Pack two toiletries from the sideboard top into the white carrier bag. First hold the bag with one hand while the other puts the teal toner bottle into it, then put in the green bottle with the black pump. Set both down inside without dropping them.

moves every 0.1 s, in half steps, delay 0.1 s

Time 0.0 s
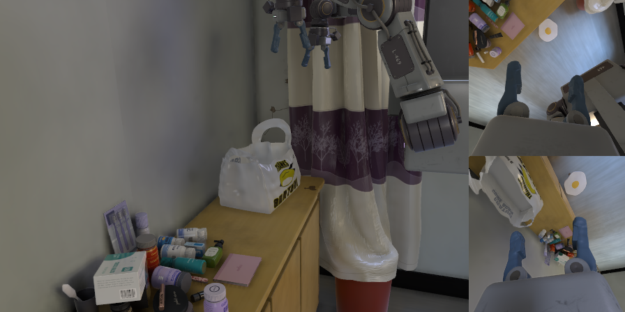C516 R565525601490599499577507436072e616483567 L533506520505599509596493525072e574485470

hold
B501500497
B502501490
B504502480
B507504469
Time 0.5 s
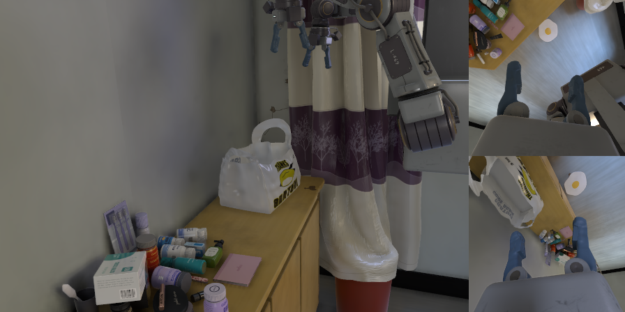C516 R567525603490599499575507434072e617483567 L533506522505600509597493523072e572485471

B509505459
B511506451
B513506443
B515507435
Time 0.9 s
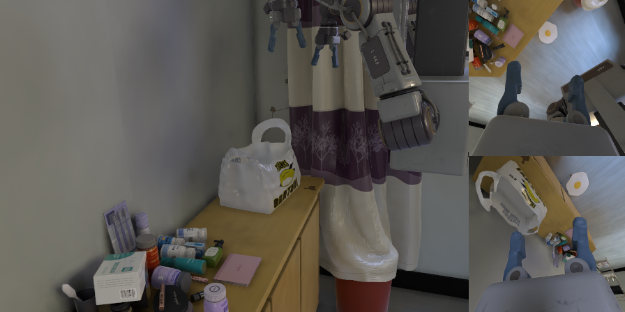C516 R577525609490599501565507425072e622483567 L532506534506600508599493509072e564485478

B517507428
B518508423
B518508420
B518508418
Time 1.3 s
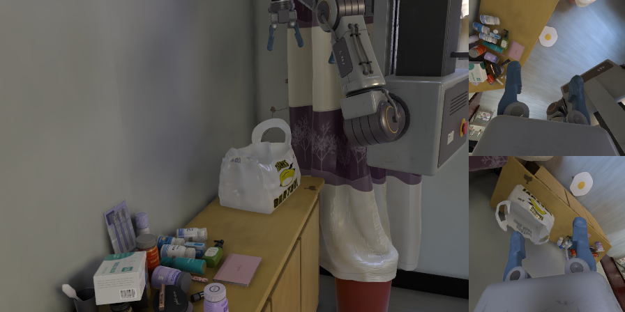C516 R595525617490599503547507412072e629483566 L534506553508600506599493487072e553485491

B519508417
B519508417
B519508418
B518508421
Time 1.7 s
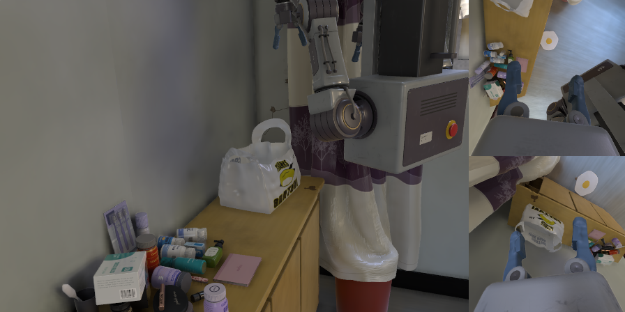C516 R615525620491599505525507403072e637483562 L541506573509600504593493464072e545485509

B517508425
B516507430
B514507437
B512506445
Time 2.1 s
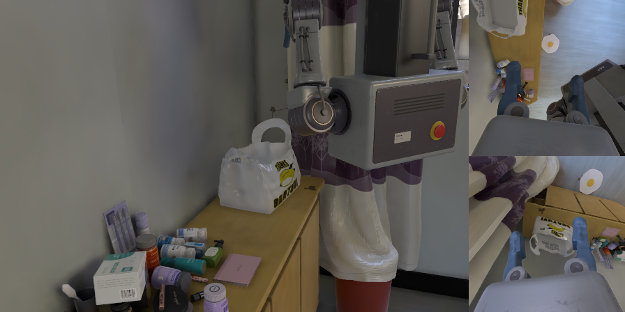C516 R633525619492599507504507400072e642483558 L551506588510600502584493446072e542485524

B510505453
B509504462
B507503472
B504502483
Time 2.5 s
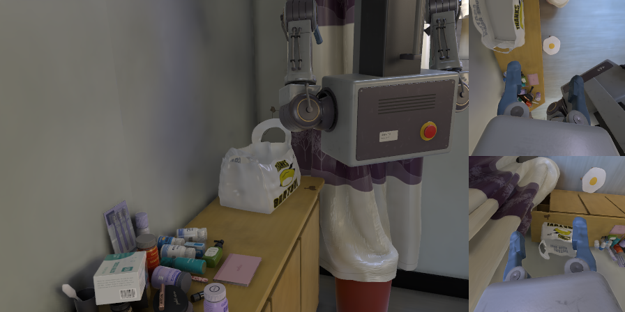C516 R643525617493599508493507401072e645483555 L558506596510600501577493436072e541485533

hold
hold
hold
hold
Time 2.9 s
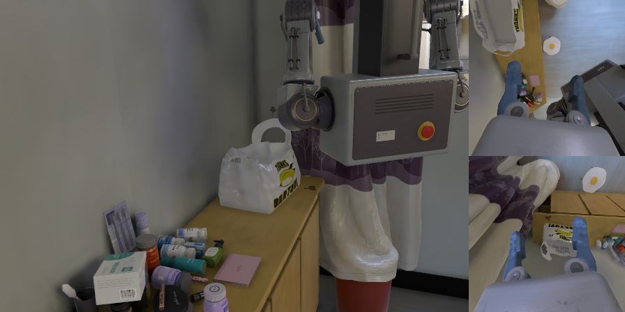C516 R644525617493599508492507401072e645483555 L559506597510599501576493436072e541485534

hold
R492502503500498502500 L490514503500498500500
R480506506 L478528506500494502500
R467512511501494506500 L459552512500490504500
R453516515501492508500e486500499 L443572516503486506500
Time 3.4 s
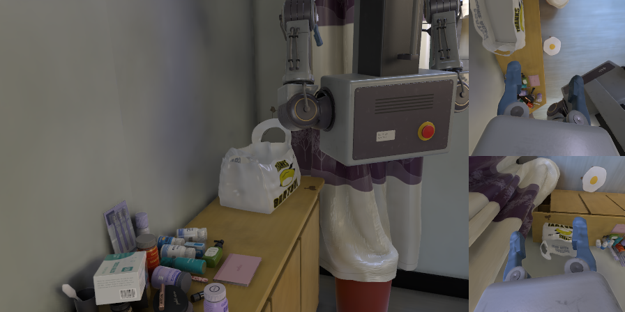C516 R642526617492599508493507401072e645483556 L556510597509600501578494437072e540485533

R439524516503488510500e474500501 L427590515503482508500
R429530517507486509496e460502500 L415604514503478508500
R421540518511482509500 L406610509503476508500
R416546520515478509493 L404614501505474510500
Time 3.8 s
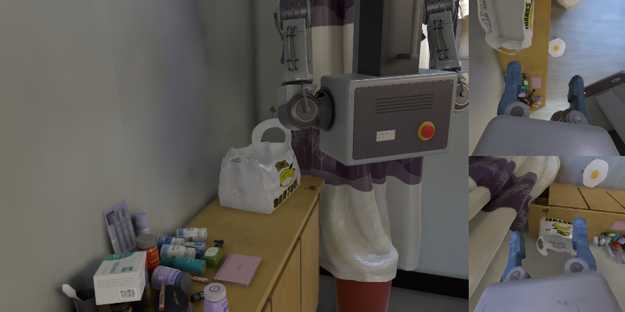C516 R632531620487599509500509400071e639484556 L544525600505600503584497446072e536483531

R416550524515474511500 L403614493505470510500
R416552528513472511500 L402614485505468510497
R419554536509472511500 L401612477505466510500
R422554542503472510497 L401610469505464510500
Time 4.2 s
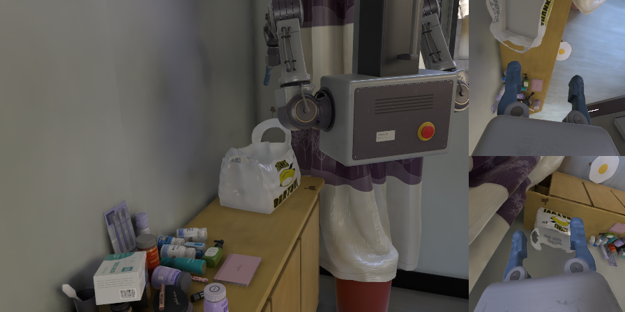C516 R619539624480597514513516402065e630486558 L529543598500600506592502461070e530483529

R424554544499472510500 L402608459505462510500
R424556544497472510500 L403606451505460510500e463502490
R424558542497474510500 L406602445505458510500
R423560538499474510500 L408600439505458510500
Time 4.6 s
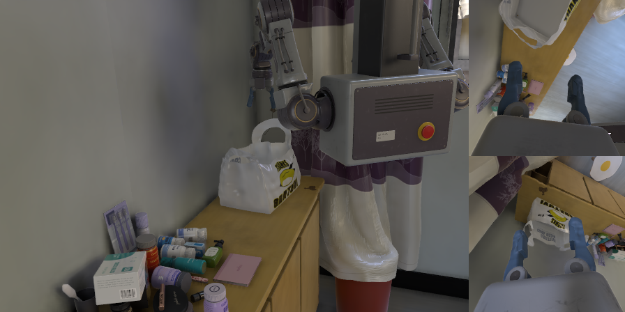C516 R607547631474596509527516405062e629492568 L514560592494600508598507481069e523484527

R423562532501474510500 L409598430505456508497
R422562528503472510497 L410594424505456508500
R424564523505472508500 L413592416505456508500
R424566521507472507500 L417590412505456508500
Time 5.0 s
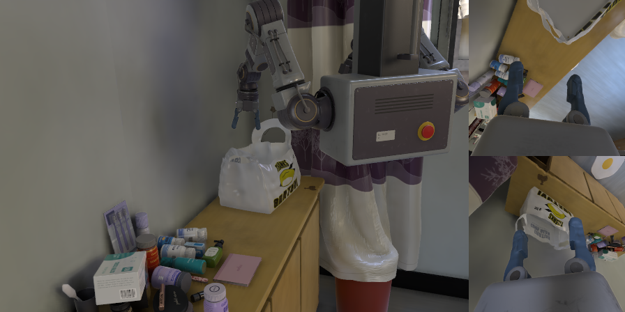C516 R595557636469595505540518410060e627499576 L499575581488599508599511504066e515485525

R423570517509472505500 L419588407505454510500
R425570513513472505500 L422586403505454510500
R425570509515472505500 L424582399505452510500
R426570507514474503500 L428582397505452510497
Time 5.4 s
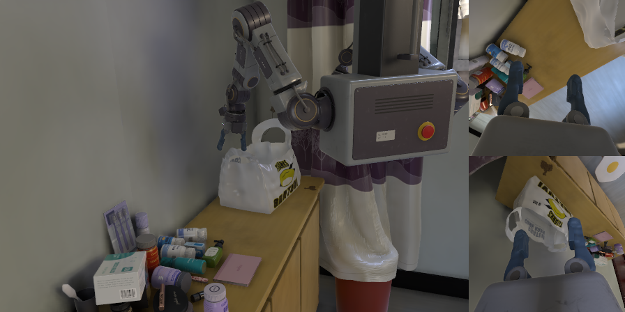C516 R583568638465594505552523418059e621507580 L487589566482598507595515529066e506488523

R430568505516474502500 L431580394503452510500
R434566502516476502500 L433580392503452510500
R438562500516478502500 L437580390503454512500
R440562500516480500497 L439580387505454512500
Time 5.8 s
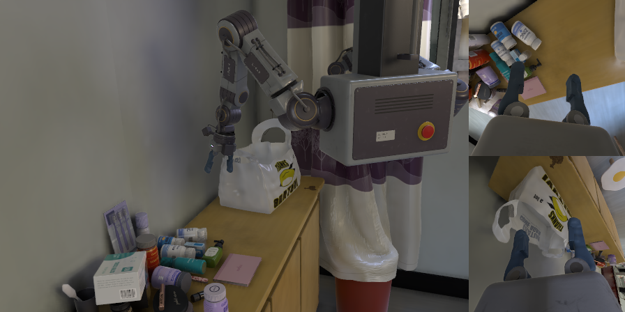C516 R572578638464593508562530428059e614513581 L476602549476597504583519552063e496494521

R438564498516480500500e468532497 L443580385505454512500e445548497
R436566498518478498500e470530497 L446580381505454514497e445552495
R433568496520478498500e472530497 L450578378507454513500e450556501
R435570494522478498500e476530496 L452576376508454515500e447562491
